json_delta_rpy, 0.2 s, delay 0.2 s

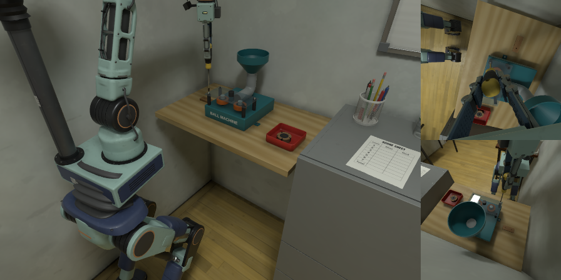R 500 -52 1097, 0 0 -100, 93 37 0, 32. Base. Camera -446 -622 1425, 70 43 -57, 50 -86 -2

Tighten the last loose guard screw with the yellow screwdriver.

{"arm": {"position": {"x": -1.2, "y": 1.3, "z": -0.5}, "rotation": {"roll": -0.1, "pitch": -0.1, "yaw": 25.1}, "grip": 0.16}}
